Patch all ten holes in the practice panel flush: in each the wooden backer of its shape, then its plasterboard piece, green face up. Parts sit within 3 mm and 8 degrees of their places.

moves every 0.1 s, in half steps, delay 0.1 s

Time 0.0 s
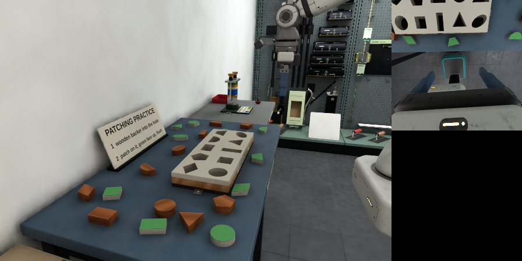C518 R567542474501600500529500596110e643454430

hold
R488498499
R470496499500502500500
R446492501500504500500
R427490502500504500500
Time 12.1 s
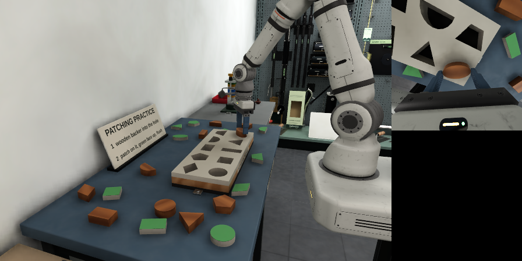C518 R542588511501600500484500599068e585462466

hold
R500498500
R500494500
R502494499
R502496499
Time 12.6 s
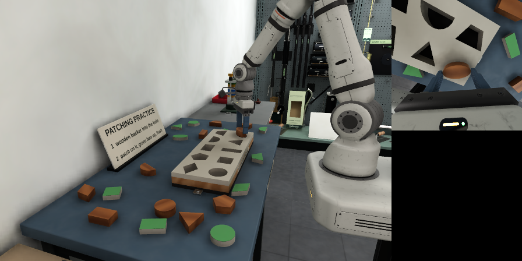C518 R542588511500600499484501599068e585462465

hold
R500504500
R500508500
R500510500
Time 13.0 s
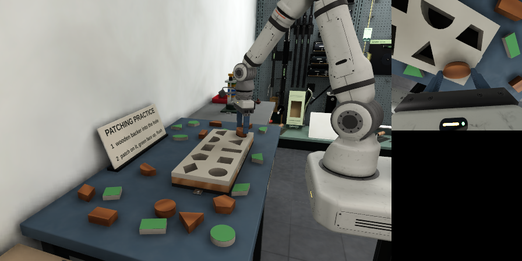C518 R542588511500600499484501599068e585461465

R500510500
R500500500
hold
hold
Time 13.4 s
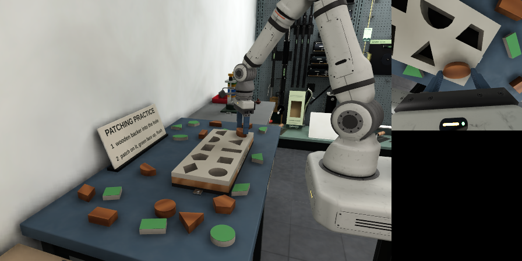C518 R542588511500600499484501599068e585462466

hold
hold
hold
R500498500
R503494501
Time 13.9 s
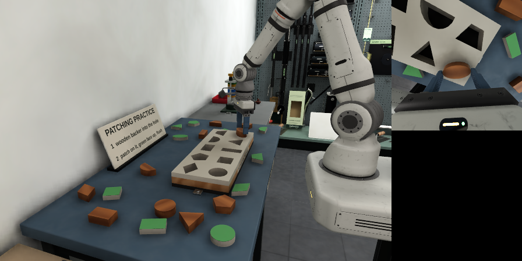C518 R542588511500600499484501599068e585462466

hold
hold
hold
R500506500
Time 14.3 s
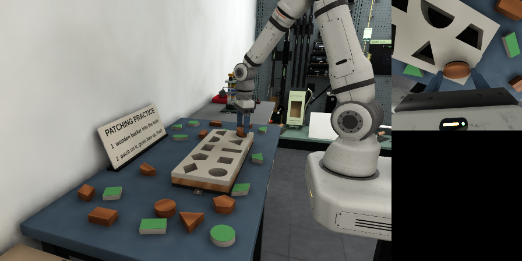C518 R542588511500600499484501599068e586461465

R500510500
R500510500
R500510500
R500510500
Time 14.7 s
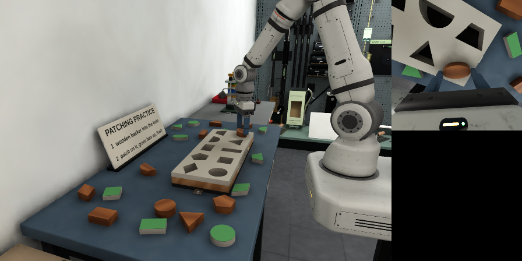C518 R542589511500600499484501599068e585462466

R500510500
R500510500
R500510500
R500510500
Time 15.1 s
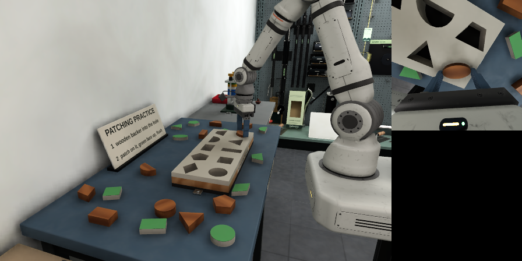C518 R542592511500600499484501599068e584463467

R500508500
hold
R500500500
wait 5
R502500499500500500510
R502500499500502500507
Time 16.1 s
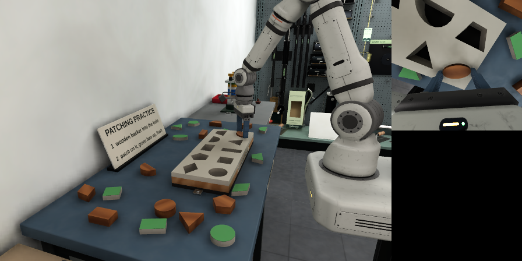C518 R542593511500600499484501599068e583463468

hold
hold
R498490505
R497474513500502500500
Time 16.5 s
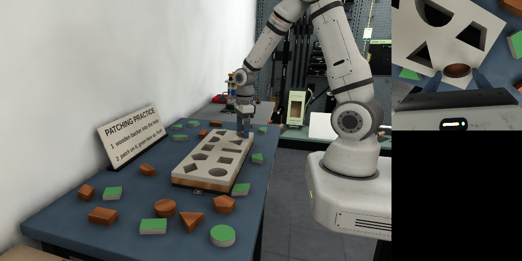C518 R542593511500600499485501599075e583463468

R491466531500506500496
R485468557500514500500
R475480583500520500496
R472492598500522500500
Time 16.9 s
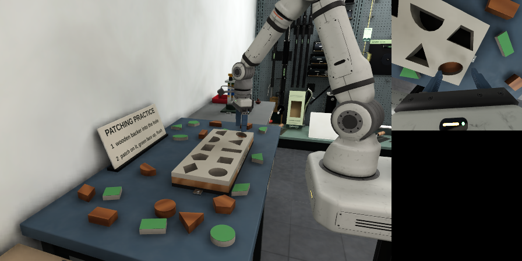C518 R540587517500600499490501599071e584463469

R470498603500522500496
R470500603500524500500
R470500603502524499496
R472500602502524499500
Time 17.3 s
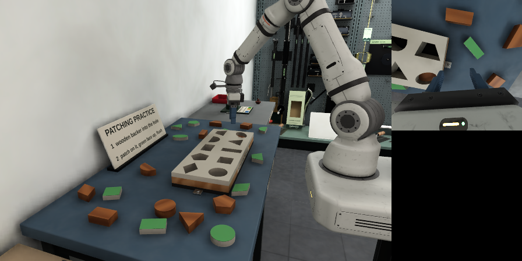C518 R534585538500600499506501600063e578470481

R472500602501524502500
R471500605501524502500
R470502603500524500500
R470504603502524499500
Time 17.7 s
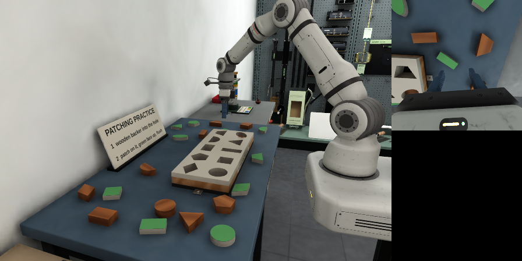C518 R528585560500600499524501597059e573481494

R472510591503520501500
R480516571501516502500
R489520544501510502500
R495518521502506499500
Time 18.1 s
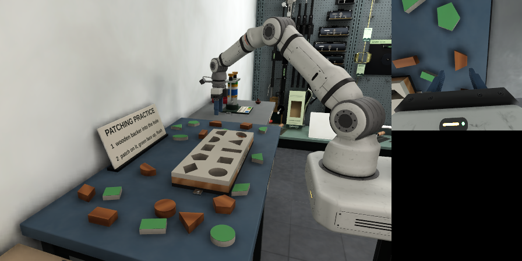C518 R522588579500600499538501592059e568495507

R496512506
R498506501
hold
hold
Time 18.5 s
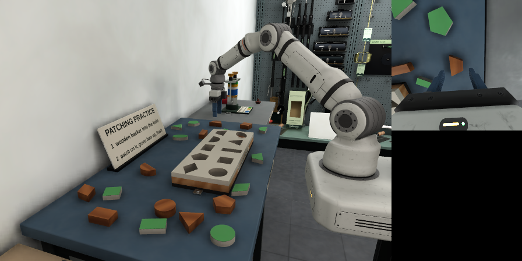C518 R522591582501600500541500591059e567498509

hold
hold
R500522500500502500500
R500542500
R500550500498502501500
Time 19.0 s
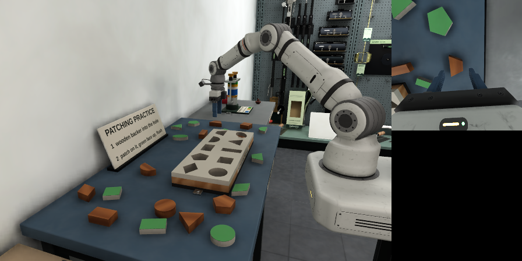C518 R522592582501600500541500591059e567499509

R500540500500502500496
R502524499
R502510499
hold
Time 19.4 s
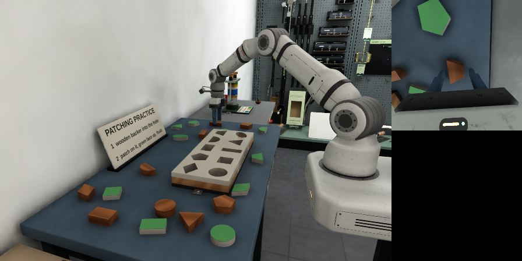C518 R522600582501600500542500591059e566502511

R500500500500500500496
hold
R500500500500500500496
hold
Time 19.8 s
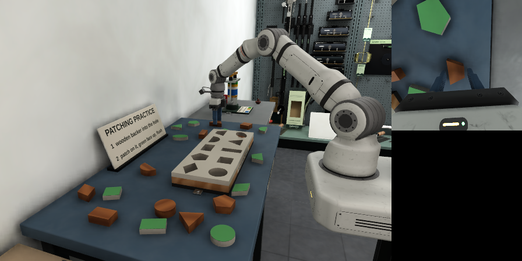C518 R522601582501600500542500591051e566502511

R500500500498500501496
hold
R500500500500500500496
hold
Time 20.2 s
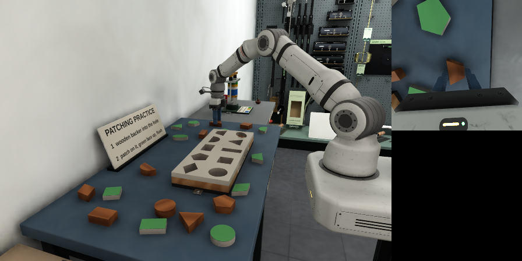C518 R522601582500600499542501591043e566503511

R500498500501500502496
R500496500
R501480497500498500496
R501460493500494500500
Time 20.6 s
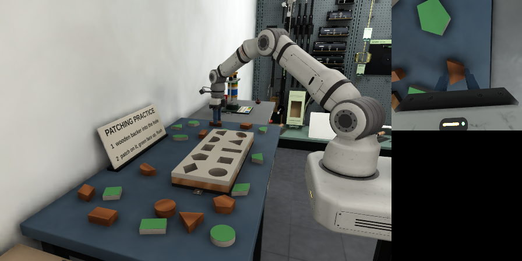C518 R522601582500600499542501591038e566502511

R500440478500482500500
R500432457500468500500
R500442435499454498500
R500460421499444498500
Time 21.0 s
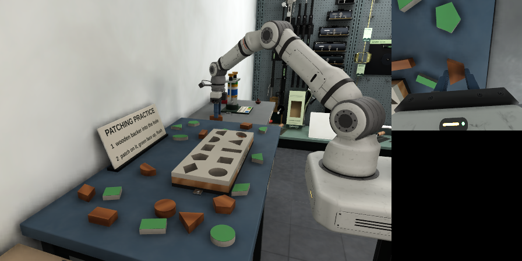C518 R522590578500600500530500595038e568494506

R498476418500440500500
R498484418500438500500
R500492417500438500500
R500496417500438500500
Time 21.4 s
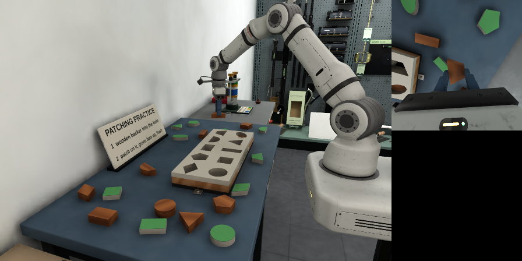C518 R521584561500600500488500599038e570482494

R498498418500438500500
R498500418499438498500
R497500416499438498500
R500500417498438501500
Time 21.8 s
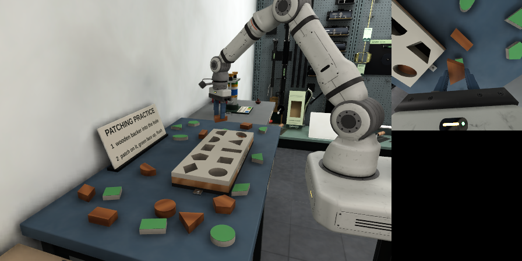C518 R521583543500600500446500584038e572474484

R500500417498440501500
R499504420500442500500
R498508431500450500500
R500512448500462500500
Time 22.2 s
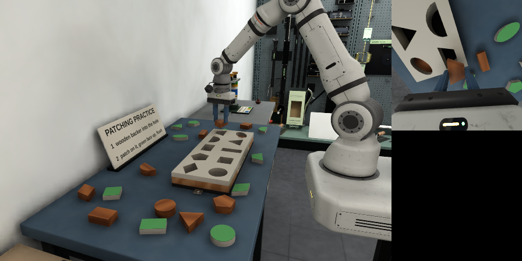C518 R521584526500600500415500553038e574469475

R501514472500478500500
R501516488499490498500
R499512498
hold
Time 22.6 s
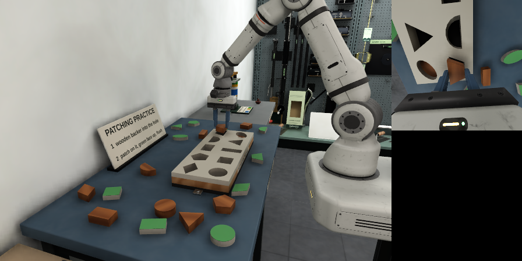C518 R521587519501600500406501535038e574468472

hold
R500498500
hold
hold
hold
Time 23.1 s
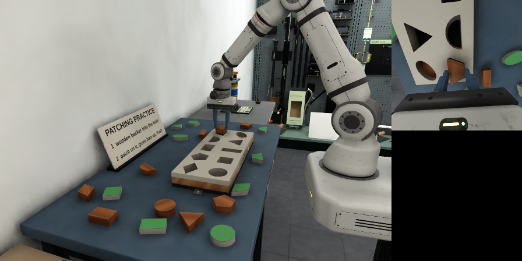C518 R521587519501600500406501535038e573468472

R500500500
R497504504
R497506504
R499508503
R500510500
R502510499
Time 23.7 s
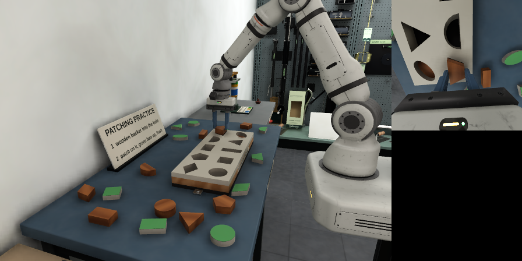C518 R521588519501600500406501535038e572469473

R500510500
R500510500
R500510500
R500510500
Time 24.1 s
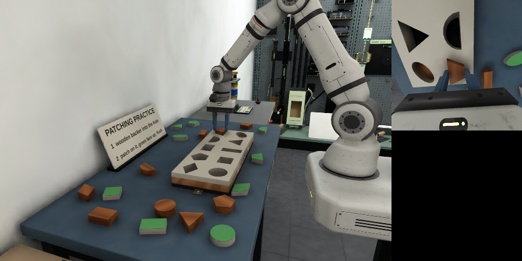C518 R521591519501600500406501535038e571470474

R500508500
hold
hold
hold
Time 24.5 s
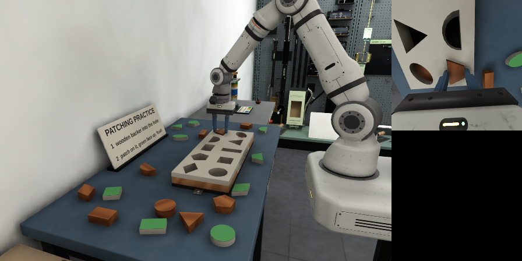C518 R521592519501600500406501535038e571470474

R502500499500500500510
R500500500500500500507
R500498500
hold
R499490503
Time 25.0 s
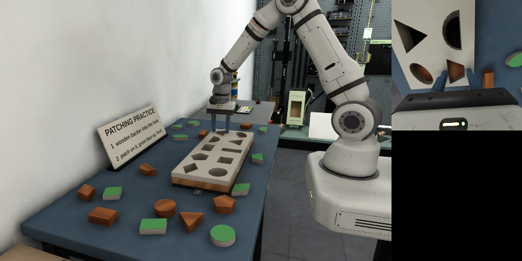C518 R521592519501600500406501535045e571470474

R493474508
R480466526500498500500
R462470549500494500500
R445484569500492500500
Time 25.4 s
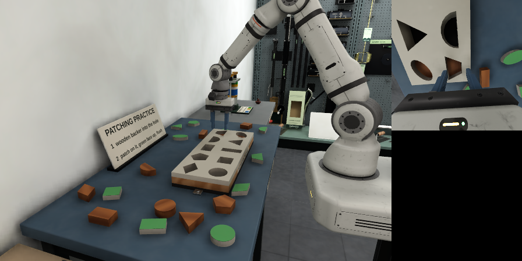C518 R519588521501600500406501535045e571470474

R437496579500490500500
R441506573500492500500
R453516558501494502500
R472520537501496502500
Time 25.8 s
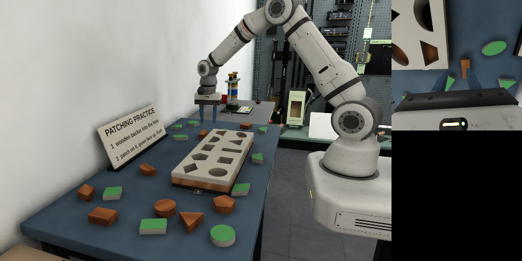C518 R507586536501600499404501529045e564478483

R489520517
R496514505
hold
R500500500
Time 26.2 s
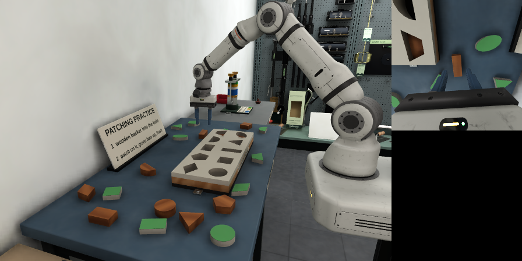C518 R503590542501600500404501527045e560483487

hold
hold
R500500500
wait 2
R500522500
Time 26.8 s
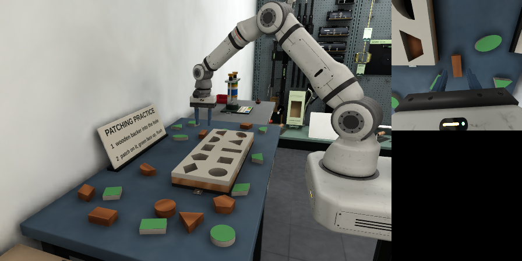C518 R503591542500600500404500527045e560483487

R500542500
R500548500
R500540500500500500496
R502524499
